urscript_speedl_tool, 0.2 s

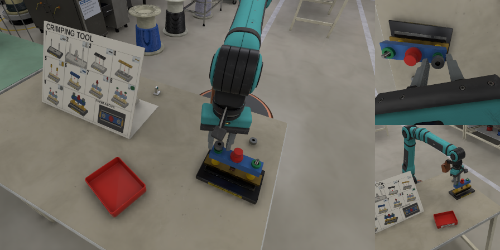R 97 439 347, 0 100 0, -99 0 10, 36. Base. Camera 564, 2 73 69, 100 -3 0

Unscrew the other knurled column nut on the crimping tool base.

speedl(in_tool([0.000, 0.000, 0.000, 0.00, -0.01, -0.52]), a=5)
rq_move(171)
set_base([0.000, 0.000, 0.00])
